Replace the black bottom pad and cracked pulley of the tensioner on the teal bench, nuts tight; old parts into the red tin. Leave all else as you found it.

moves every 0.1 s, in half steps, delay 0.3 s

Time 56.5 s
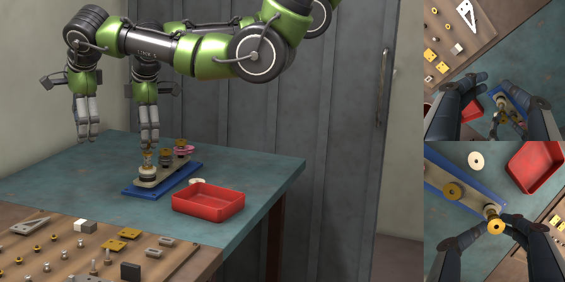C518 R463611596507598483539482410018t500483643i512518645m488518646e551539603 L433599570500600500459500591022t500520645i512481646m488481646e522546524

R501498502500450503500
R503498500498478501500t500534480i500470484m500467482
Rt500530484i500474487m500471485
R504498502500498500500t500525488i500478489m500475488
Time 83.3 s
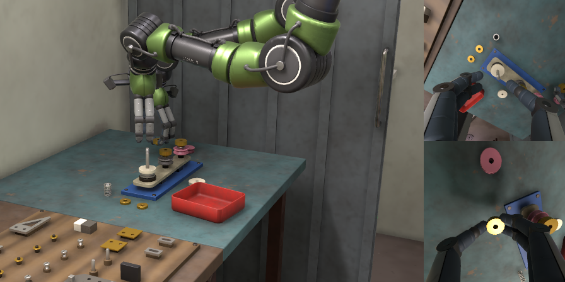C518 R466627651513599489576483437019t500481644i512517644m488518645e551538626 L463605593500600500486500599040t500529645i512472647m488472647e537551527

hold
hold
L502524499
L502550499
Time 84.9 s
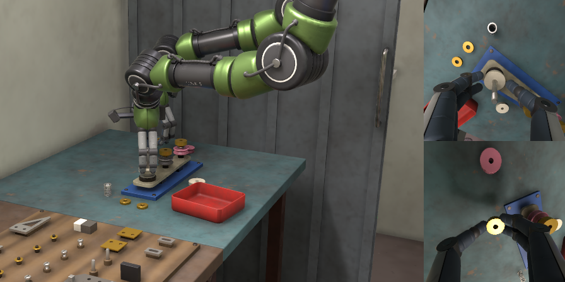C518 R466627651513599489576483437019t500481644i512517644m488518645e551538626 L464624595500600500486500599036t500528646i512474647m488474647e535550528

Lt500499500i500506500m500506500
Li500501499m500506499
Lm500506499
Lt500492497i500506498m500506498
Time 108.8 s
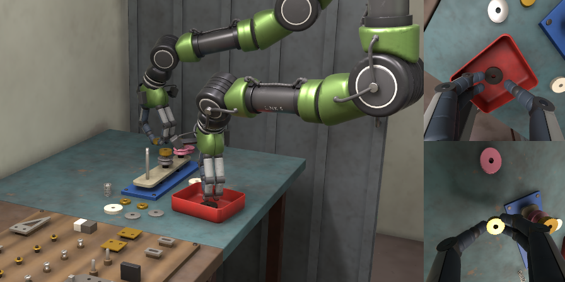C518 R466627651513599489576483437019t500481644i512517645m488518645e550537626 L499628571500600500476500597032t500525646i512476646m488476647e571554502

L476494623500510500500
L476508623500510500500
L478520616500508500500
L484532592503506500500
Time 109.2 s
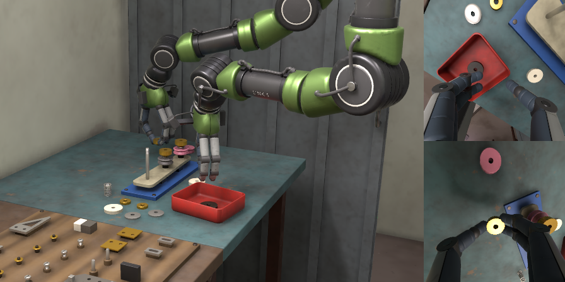C518 R466627651513599489576483437019t500481644i512517645m488518645e550537626 L497622584500600500480500598040t500529646i512472647m488472647e562555508

L491540566503504500500
L496532535
hold
hold
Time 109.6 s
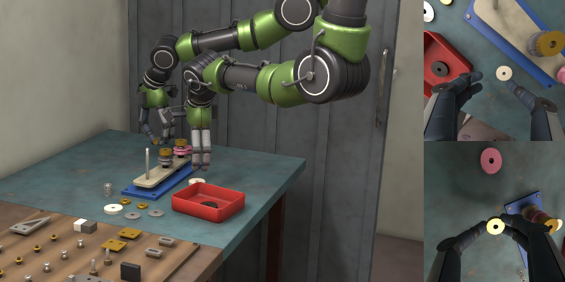C518 R466627651513599489576483437019t500481644i512517645m488518645e551538626 L493625604500600499485501599040t500529646i512472647m488472647e550554522

hold
hold
L503516497
L505530496
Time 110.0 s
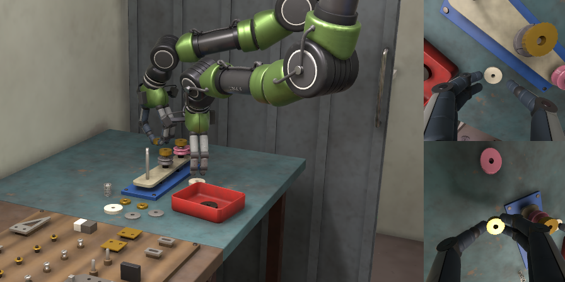C518 R466627651513599489576483437019t500481644i512517645m488518645e551538626 L492629609500600500486500599040t500529646i512472647m488472647e548553526

L505536496
L502530496
L500518497
hold
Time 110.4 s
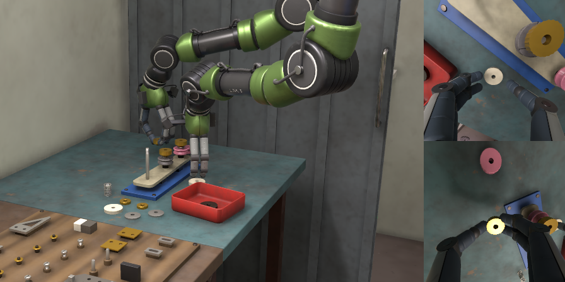C518 R466627651513599489576483437019t500481644i512517645m488518645e551538626 L492632609500600500486500599040t500529646i512472647m488472647e547553526

hold
Lt500495500i500504500m500505500
Li500505500m500506500
Lt500495500
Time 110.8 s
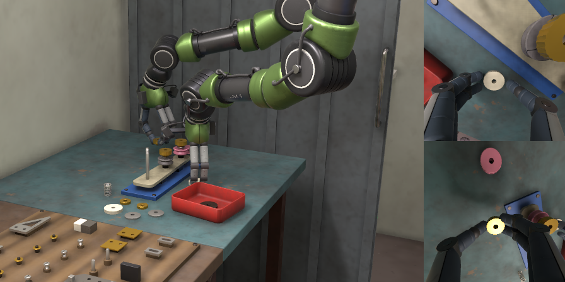C518 R466627651513599489576483437019t500481644i512517645m488518645e551538626 L492636608500600500486500599040t500529646i512472647m488472647e547553527

Lt500495500i500505500m500506500
Lt500495500i500505500m500506500
Lt500495500i500505500m500506500
Lt500495500i500505500m500506500
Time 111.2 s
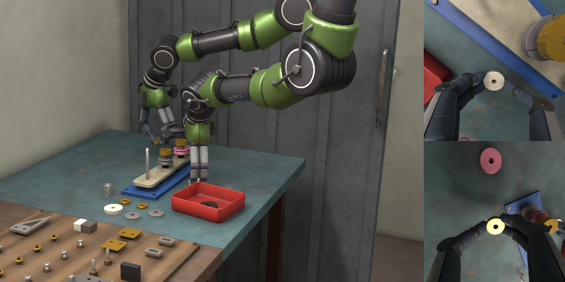C518 R466627651513599489576483437019t500481644i512517645m488518645e551538626 L492636608500600500486500599031t500525646i512476646m488477647e547553527

Lt500495500i500505500m500506500
Lt500499500i500505500m500501499
Lt500493497i500504498m500507497
Lt500481492i500513495m500516494
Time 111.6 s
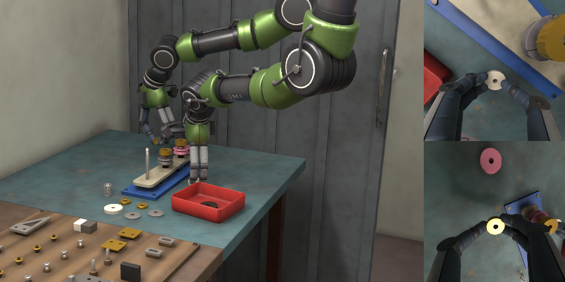C518 R466627651513599489576483437019t500481644i512517645m488518645e551538626 L492636609500600500486500599021t500520646i512481646m488482647e547553527

Lt500471484i500521490m500524489
Lt500472486i500521491m500524490
Lt500471485i500522490m500525489
hold
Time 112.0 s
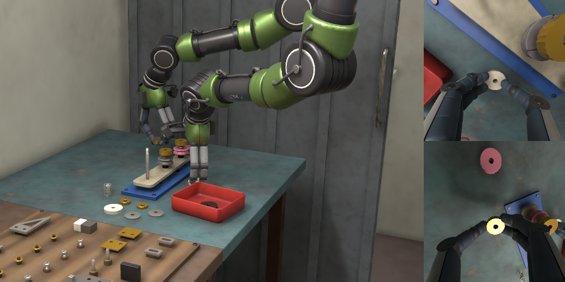C518 R466627651513599489576483437019t500481644i512517645m488518645e551538626 L492636608500600500486500599020t500520646i512482647m488482647e547553527

Lt500469484i500523490m500526488
Lt500471485i500521490m500524489
Lt500476489i500517493m500520492
hold
L502484499
L500456497
L493426495
Ri500478490 L481402490
L466394482
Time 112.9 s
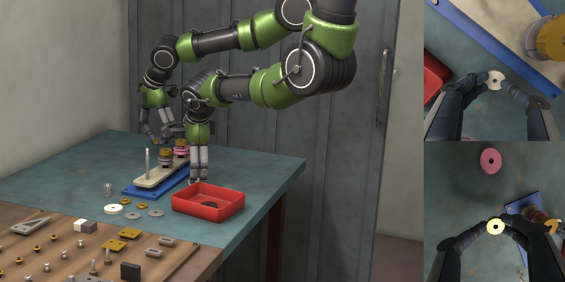C518 R466627651513599489576483437019t500481644i512517645m488518645e551538626 L492635608500600500486500599020t500519646i512482647m488482648e547553527

L449394475t500475488i500519492m500522491
L433402465t500472486i500521491m500524490
L418414460t500469484i500523490m500526488
L408432455t500470485
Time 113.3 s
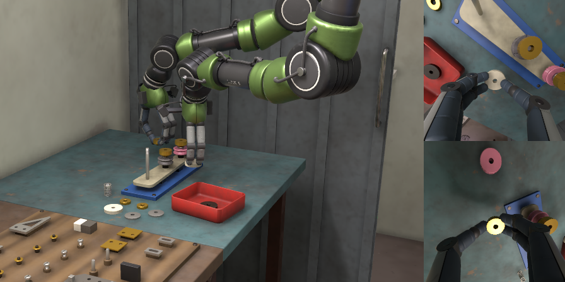C518 R466627651513599489576483437019t500481644i512517645m488518645e551538626 L489621607500600501486499599020t500519646i512482647m488482648e548554524

L406454454t500476488i500518492m500521491
L418482460t500476489
L440510470
L466520482
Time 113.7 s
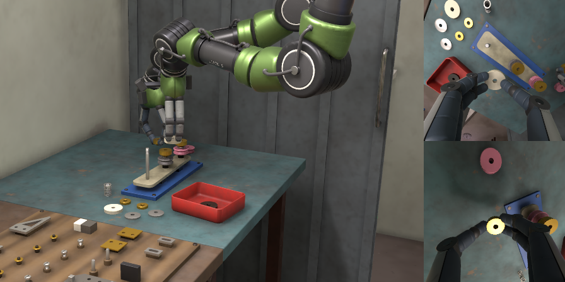C518 R466627651513599489576483437019t500481644i512517645m488518645e551538626 L474605600500600500486500599020t500519646i512482647m488482648e541552526

L487516490
L497506497
hold
hold
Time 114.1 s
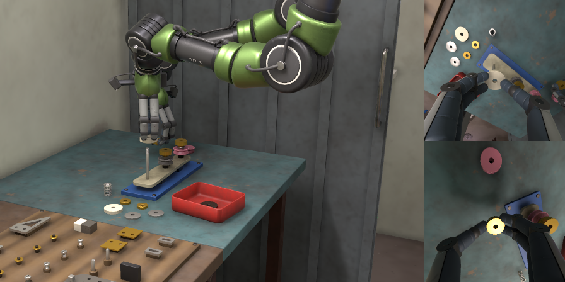C518 R466627651513599489576483437019t500481644i512517645m488518645e551538626 L464605596500600500486500599020t500519645i512482647m488482648e537551527

L504504499
L503508497
L505512496
L503512497
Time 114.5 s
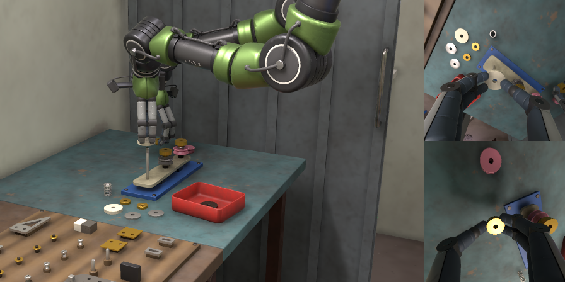C518 R466627651513599489576483437019t500481644i512517645m488518645e551538625 L464606595500600500485500599020t500519645i512482647m488482648e537551527

L503514497
L503512500
L503508500
hold
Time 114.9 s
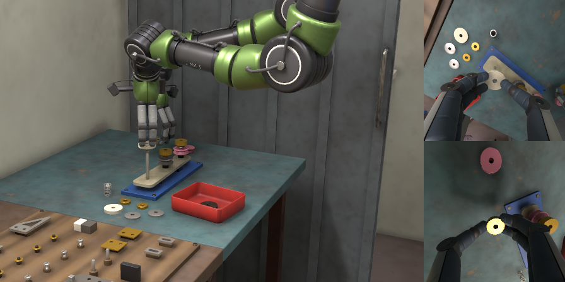C518 R466627651513599489576483437019t500481644i512517645m488518645e551538626 L464609595500600500486500599020t500519645i512482647m488482648e537551527

L502500499
hold
hold
L502526499
L502554499
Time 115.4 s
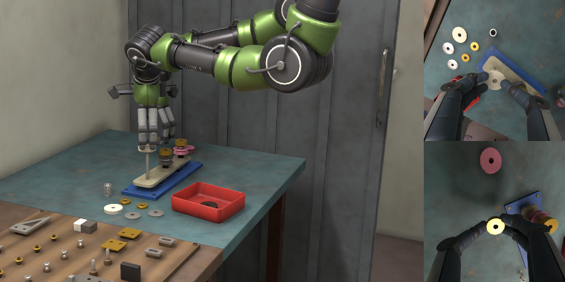C518 R466627651513599489576483437019t500481644i512517645m488518645e551538626 L464610595500600500486500599020t500519645i512482647m488482648e537551527

L502576499
L502580499
L502570499
L502552499t500477490i500517493m500520492
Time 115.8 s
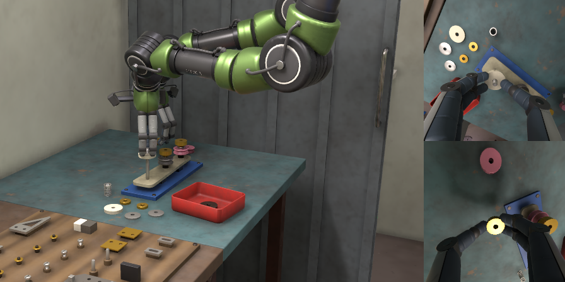C518 R466627651513599489576483437019t500481644i512517645m488518645e551538626 L464616595500600500486500599020t500519645i512482647m488482648e537551527

L502530499t500484493i500511495m500514494
Lt500499498i500499498m500501498
Lt500509500i500491500m500491499
L502500499t500511500i500490500m500490499
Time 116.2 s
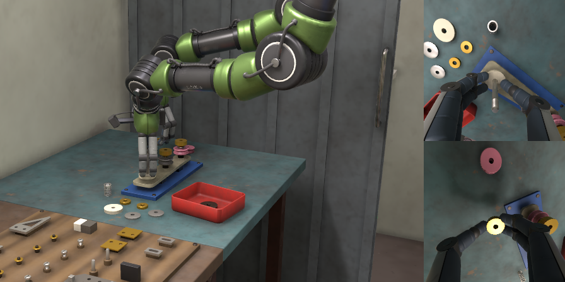C518 R466627651513599489576483437019t500481644i512517645m488518645e551538626 L464627595500600500486500599020t500519645i512482647m488482648e535550528

Lt500510501i500491501m500490500
Lt500504500i500496500m500496500
hold
hold
